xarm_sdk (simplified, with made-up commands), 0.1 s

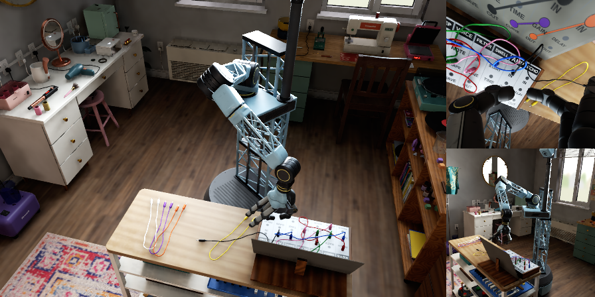R 393 649 179, 9 1 -100, 90 -44 8, 20, tips 0 -23 158, 30 125 157, 0 21 160, -30 125 156. Base. Camera 1189 1318 1410, -46 -62 -63, -80 60 0
arm.set_servo_cartesian([393.1, 649.3, 178.8, 175.6, -2.6, 64.3])
arm.set_gripper_position(113)
arm.move_thumb(0.0, -22.8, 157.6)
arm.move_index(30.3, 124.8, 156.9)
arm.move_middle(0.0, 20.7, 159.7)
arm.move_ring(-30.3, 124.6, 156.5)
base.move(0.0, 0.0, 0.0)

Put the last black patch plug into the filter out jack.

arm.set_servo_cartesian([434.7, 616.0, 193.5, 175.2, -2.3, 72.3])
arm.set_gripper_position(111)
arm.move_thumb(0.0, -22.5, 157.6)
arm.move_index(30.3, 124.8, 157.1)
arm.move_middle(0.0, 21.2, 159.8)
arm.move_ring(-30.3, 124.5, 156.6)
